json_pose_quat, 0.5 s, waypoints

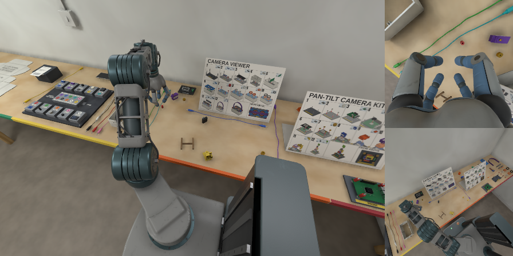R 332 -535 117, 0 1 -100, -97 -26 0, 44, tips 0 -31 157, 32 0 158, 0 32 157, -31 0 157. Base. Head -74 50. Camera -39 89 720, 17 -62 -77, -96 -27 0
{"arm": {"position": [0.332, -0.535, 0.117], "rotation": [0.003, -0.793, 0.609, 0.003], "gripper": 0.044, "thumb": [0.000, -0.031, 0.157], "index": [0.032, 0.000, 0.158], "middle": [0.000, 0.032, 0.157], "ring": [-0.031, 0.000, 0.157]}, "base": [0.000, 0.000, 0.000], "head": [-1.299, 0.878]}

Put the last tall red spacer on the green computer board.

{"arm": {"position": [0.326, -0.585, 0.069], "rotation": [0.003, -0.793, 0.609, 0.000], "thumb": [0.000, -0.032, 0.157], "ring": [-0.032, 0.000, 0.157]}}
